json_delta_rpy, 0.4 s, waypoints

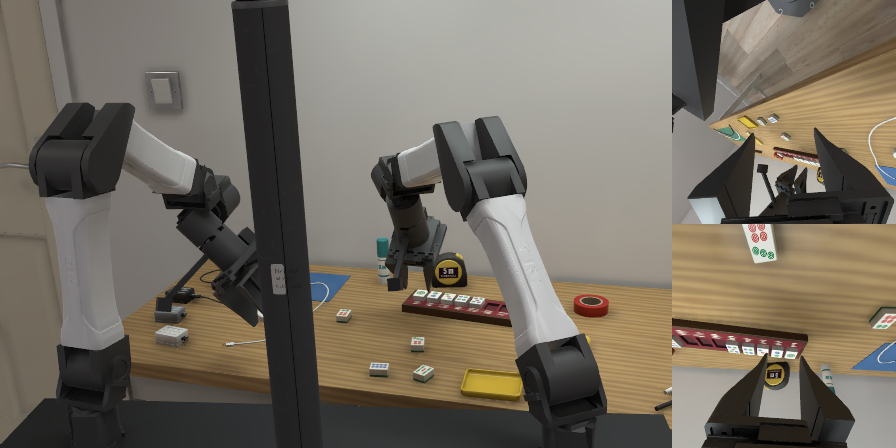R 547 -94 77, 53 -12 -84, 24 97 1, 41. L 329 142 114, 5 -66 -75, 68 57 -46, 75. Camera -769 -184 634, 94 16 -31, 15 -99 -6

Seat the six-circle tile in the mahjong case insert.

{"right": {"position": {"x": -4.7, "y": 122.1, "z": -8.3}, "rotation": {"roll": -2.0, "pitch": -7.5, "yaw": 3.3}}, "left": {"position": {"x": 0.1, "y": 0.1, "z": 0.0}}}
